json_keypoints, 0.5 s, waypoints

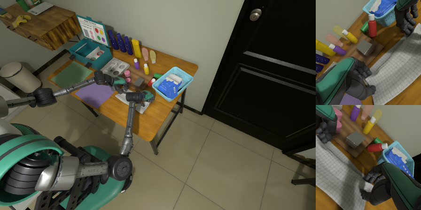R 599 -250 733, -6 0 -100, 100 6 -6, 30, tips 15 24 124, 21 69 126, 4 69 125, -12 70 122, -28 72 109. L 614 -58 730, -7 4 -100, -96 28 7, 30, tips 15 -24 124, 21 -69 126, 4 -70 126, -13 -70 122, -28 -72 109. Base. Camera 227 -613 1528, 42 30 -86, 48 -87 -7
{"right": {"points": [606.3, -250.4, 852.3, 574.1, -251.9, 734.1, 623.6, -248.9, 731.0], "thumb": [15.0, 24.5, 124.2], "index": [20.9, 69.3, 125.6], "middle": [3.8, 69.0, 125.1], "ring": [-12.4, 70.1, 121.8], "little": [-27.9, 71.8, 109.2]}, "left": {"points": [621.8, -62.6, 849.5, 589.7, -51.3, 731.7, 637.6, -65.2, 728.0], "thumb": [15.1, -24.3, 124.4], "index": [20.8, -69.0, 125.7], "middle": [4.0, -69.6, 125.5], "ring": [-12.7, -69.8, 121.8], "little": [-28.0, -72.0, 109.1]}, "base": [0.0, 0.0, 0.000]}

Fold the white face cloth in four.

{"right": {"points": [606.3, -250.4, 852.8, 580.6, -251.6, 734.1, 617.1, -249.3, 731.9], "thumb": [15.1, 31.0, 124.3], "index": [20.9, 60.6, 125.7], "middle": [3.9, 61.7, 125.1], "ring": [-12.4, 61.8, 121.8], "little": [-27.0, 64.6, 109.2]}, "left": {"points": [621.7, -62.3, 849.6, 596.4, -53.1, 731.3, 630.8, -63.1, 728.6], "thumb": [15.2, -30.9, 124.4], "index": [20.7, -59.5, 125.8], "middle": [4.0, -60.8, 125.6], "ring": [-12.7, -61.0, 121.9], "little": [-27.6, -64.8, 109.1]}, "base": [-0.2, 0.0, 0.000]}
